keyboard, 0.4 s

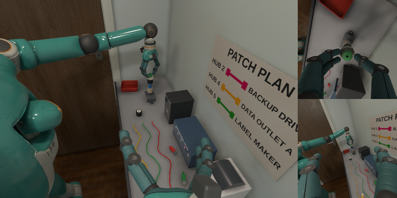R 30 245 183, -4 7 100, 97 25 2, 126, tips 0 -75 146, 12 74 147, -12 74 147. L 8 469 834, 1 100 0, 83 -1 56, 32, tips 0 25 145, 12 -24 146, -12 -24 146. Base. Camera 1411, 0 62 79, 100 0 0

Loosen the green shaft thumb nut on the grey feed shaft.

L> x8 thumb 0 -4 0 index 0 4 0 middle 0 5 0
